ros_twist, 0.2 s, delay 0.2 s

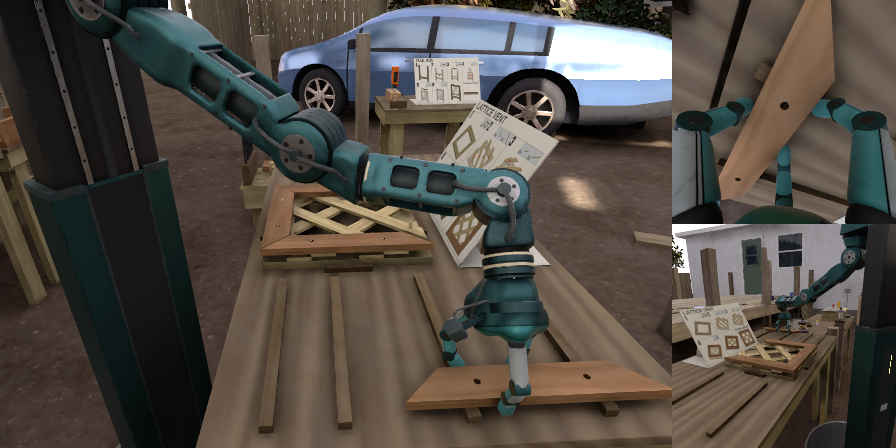R 644 100 878, 0 0 -100, -62 79 0, 74, tips 0 -49 153, 38 22 151, -37 22 150. Base. Camera 723 -365 1321, -53 72 -45, 81 59 -1

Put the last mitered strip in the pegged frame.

twist: {linear: {x: 0.000, y: 0.000, z: 0.000}, angular: {x: 0.00, y: 0.00, z: 0.00}}
gripper: {position: 0.055}
thumb: {thumb_x: 0.000, thumb_y: 0.058, thumb_z: -0.010}
index: {index_x: -0.075, index_y: -0.045, index_z: -0.023}
middle: {middle_x: 0.038, middle_y: -0.023, middle_z: 0.009}
cmd_vel: {linear: {x: 0.000, y: 0.000}, angular: {z: 0.00}}
